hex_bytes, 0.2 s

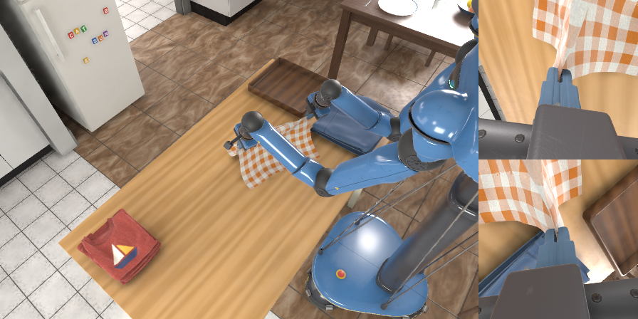R 268 1059 1014, -17 93 34, -43 -38 82, 3. L -17 1057 861, -18 93 33, 44 38 -81, 3. Base. Camera 1213, -2 80 60, 100 2 0

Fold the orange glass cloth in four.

8318BF74075E7FF7FBFFF7CA7317468A08027F7F0D800800800
